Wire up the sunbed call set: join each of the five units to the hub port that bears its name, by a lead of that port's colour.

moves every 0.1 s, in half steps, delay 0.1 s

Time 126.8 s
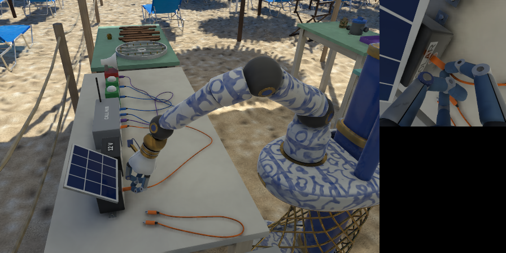C533 R452671420456589491587545518018t500528603i508508640m492509640e543567409

R477500494
hold
R481502496
hold
Ri485488489m515487488
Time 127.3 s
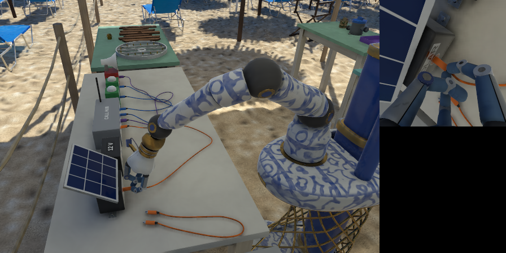C533 R451670420456589491588545518022t500528601i508511640m492512640e543568409

R489502498i493493495m507493495
R497504499i500499500m500499500
R506502501t500499501i501500500m499500500
R509500503t500498501i502501500m498501500
R522492504499500506500t500497501i503502500m498502500
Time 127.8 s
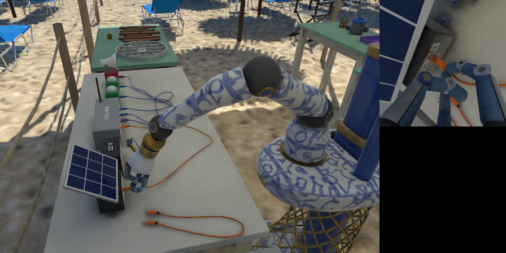C533 R452670420455589491587546518021t500528602i509511640m492511640e543566409

R534480508496500512500t500494506i502501499m498501499
R543470507498502511500t500481517i503499496m496499496
R547466502499504503500t500473522i506499495m493499495
R554472473501510490500t500466520i508500495m491500495
